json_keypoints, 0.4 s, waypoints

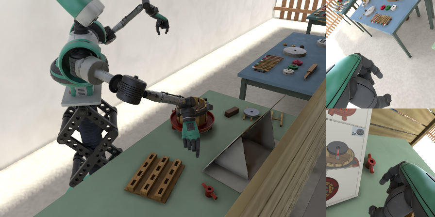R 482 -430 866, 8 -14 -99, -15 -98 13, 32, tips 15 15 124, 15 79 125, 6 43 74, -10 40 66, -22 39 60. L 484 470 1152, -1 -1 -100, -94 -34 1, 22, tips 15 -21 124, 15 -73 125, 7 -43 74, -10 -40 66, -21 -39 59. Base. Camera 200 -1391 1695, 12 85 -52, 99 -16 -3
{"right": {"points": [471.8, -413.2, 983.9, 485.8, -405.1, 862.2, 478.0, -455.7, 868.9], "thumb": [14.7, 14.5, 124.1], "index": [14.7, 79.3, 125.1], "middle": [6.4, 43.1, 74.3], "ring": [-9.9, 40.4, 65.9], "little": [-21.7, 38.8, 59.6]}, "left": {"points": [484.5, 471.0, 1272.3, 463.9, 462.5, 1152.5, 503.4, 477.0, 1152.1], "thumb": [15.1, -21.0, 124.3], "index": [15.3, -72.9, 125.2], "middle": [6.6, -43.4, 73.7], "ring": [-9.7, -40.4, 66.0], "little": [-21.0, -38.7, 59.4]}, "base": [0.0, 0.0, 0.000]}

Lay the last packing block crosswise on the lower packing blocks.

{"right": {"points": [470.0, -415.7, 983.8, 484.4, -407.0, 862.2, 476.8, -457.9, 868.7], "thumb": [14.8, 14.4, 124.1], "index": [14.7, 79.5, 125.1], "middle": [6.3, 43.2, 73.5], "ring": [-9.9, 40.3, 65.1], "little": [-21.5, 38.8, 59.6]}, "left": {"points": [483.0, 467.6, 1274.2, 462.2, 459.4, 1154.4, 502.2, 474.1, 1154.0], "thumb": [15.2, -21.0, 124.3], "index": [15.3, -71.2, 125.1], "middle": [6.6, -43.5, 73.8], "ring": [-9.7, -40.3, 65.5], "little": [-21.2, -38.7, 59.3]}, "base": [4.1, 20.0, 0.069]}
